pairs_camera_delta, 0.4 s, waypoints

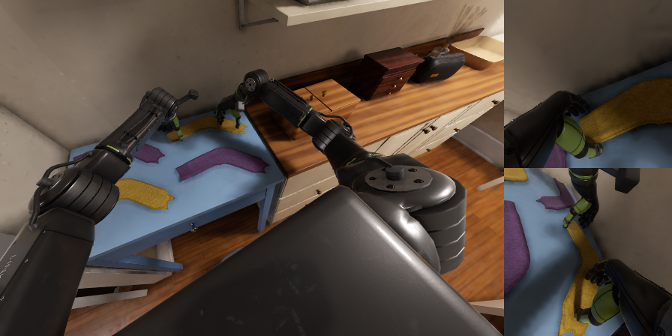R -97 -187 705, -4 54 84, -95 -29 14, 58, tips 15 10 125, 21 83 126, 4 83 125, -12 84 122, -27 85 109. L -309 -144 676, -1 55 83, 69 61 -39, 69, tips 15 -5 125, 21 -89 126, 4 -89 125, -12 -89 122, -27 -91 109. Base. Camera 641, 0 -54 -84

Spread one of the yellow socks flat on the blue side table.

R: position x=-1 y=+1 z=+2 grip=+1 thumb thumb_x=+0 thumb_y=+0 thumb_z=+0 index index_x=+0 index_y=+0 index_z=+0 middle middle_x=+0 middle_y=+0 middle_z=+0 ring ring_x=+0 ring_y=+0 ring_z=+0 | L: position x=+0 y=+3 z=+3 thumb thumb_x=+0 thumb_y=+0 thumb_z=+0 index index_x=+0 index_y=+0 index_z=+0 middle middle_x=+0 middle_y=+0 middle_z=+0 ring ring_x=+0 ring_y=+0 ring_z=+0 little little_x=+0 little_y=+0 little_z=+0
